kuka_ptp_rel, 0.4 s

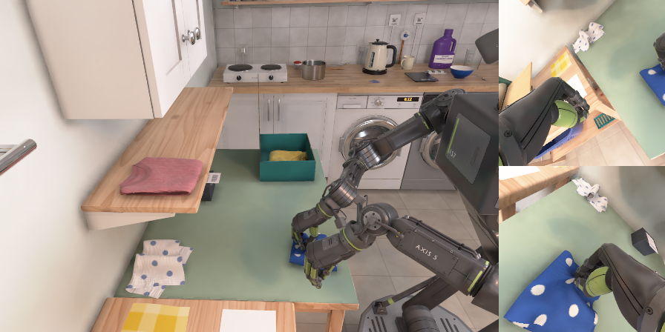R joints 53 5 -71 80 16 -82 69, 535 53 854, 0 0 -100, 100 -2 0, 0, tips 15 36 123, 21 48 125, 4 46 125, -13 47 122, -27 49 110. L joints 62 61 -64 110 53 -68 44, 520 276 973, 0 1 -100, -100 7 0, 0, tips 15 -42 123, 22 -51 126, 4 -50 125, -13 -51 121, -28 -53 109. Torso joints 459. Base. Camera 648 851 1625, 6 -86 -51, -100 -5 -3

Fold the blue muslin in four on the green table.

R: PTP_REL {A1 0.76, A2 0.27, A3 0.91, A4 1.93, A5 1.05, A6 -2.22, A7 -0.62}
